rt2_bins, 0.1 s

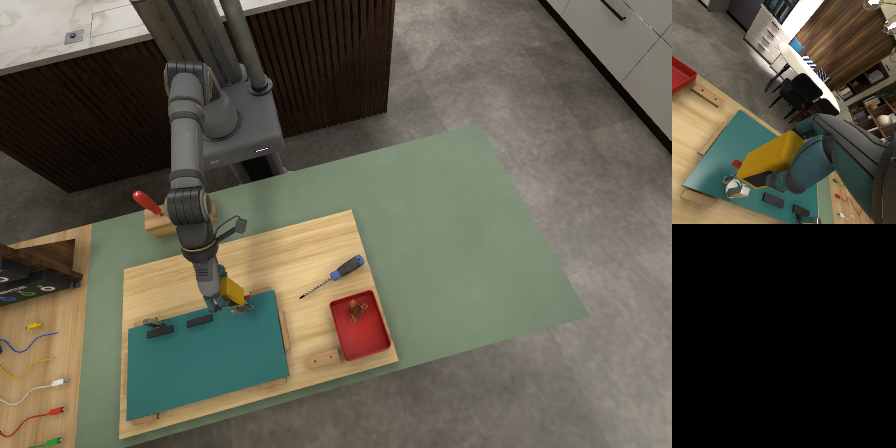R 676 3 1083, 0 -2 -100, 97 -26 0, 36, tips 8 15 104, 18 62 105, 4 65 105. Base. Camera 919 245 1774, -43 4 -90, 25 96 -8

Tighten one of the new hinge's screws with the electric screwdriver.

0 128 128 128 128 128 128 190 128 128 128 128 128 128 128 128 128 128 128 128
